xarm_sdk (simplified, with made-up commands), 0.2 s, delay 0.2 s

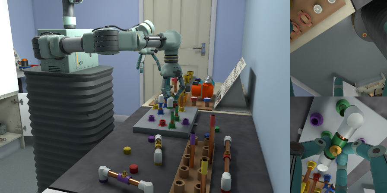R 591 -82 160, 3 0 -100, -100 -4 -3, 14, tips 0 -21 146, 7 11 142, -5 11 142. L 334 304 216, 0 0 -100, 0 -100 0, 142, tips 0 82 147, 71 -41 147, -71 -41 147. Base. Camera 857 -1140 441, -33 91 -25, 94 34 0
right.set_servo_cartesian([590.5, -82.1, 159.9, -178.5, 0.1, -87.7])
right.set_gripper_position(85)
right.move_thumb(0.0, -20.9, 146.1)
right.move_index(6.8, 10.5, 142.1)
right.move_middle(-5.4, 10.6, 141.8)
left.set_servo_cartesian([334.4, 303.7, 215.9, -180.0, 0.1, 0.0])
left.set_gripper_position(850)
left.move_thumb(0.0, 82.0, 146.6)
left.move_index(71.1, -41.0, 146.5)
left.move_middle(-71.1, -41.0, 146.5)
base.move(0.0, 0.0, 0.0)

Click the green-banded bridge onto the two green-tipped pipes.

right.set_servo_cartesian([599.5, -71.5, 154.6, -178.0, 0.1, -87.6])
right.set_gripper_position(0)
right.move_thumb(0.0, 5.1, 132.4)
right.move_index(-10.8, -6.0, 127.0)
right.move_middle(11.2, -6.8, 126.7)
left.set_servo_cartesian([334.0, 303.0, 216.2, -179.9, 0.1, 0.0])
